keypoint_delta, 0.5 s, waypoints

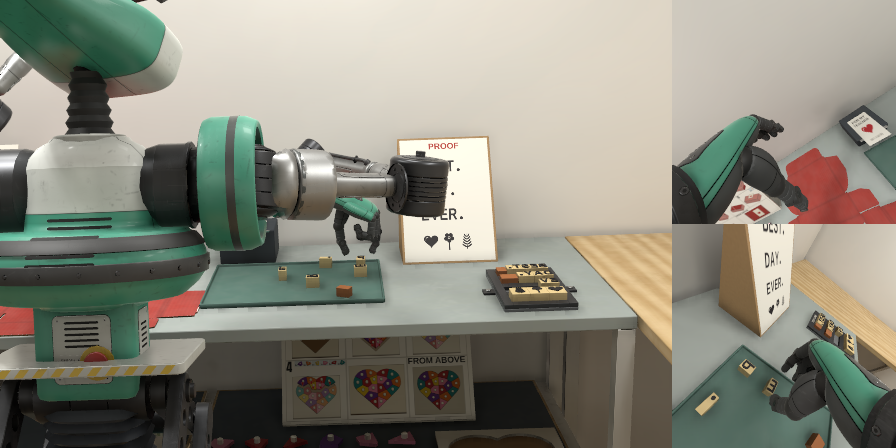R 28 487 1721, -2 99 12, 99 0 12, 24, tips 15 20 124, 15 74 126, 7 44 74, -10 41 66, -21 39 59. L -406 150 1786, 0 100 0, -1 0 -100, 96, tips 15 12 123, 21 -106 124, 4 -106 125, -13 -107 122, -28 -104 102. Base. Camera 551, -1 25 97, 100 4 0

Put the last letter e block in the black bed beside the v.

R498513499507499507499499496t500500500i500500500m500500500r500500500l500500499 L500500500 B500500500
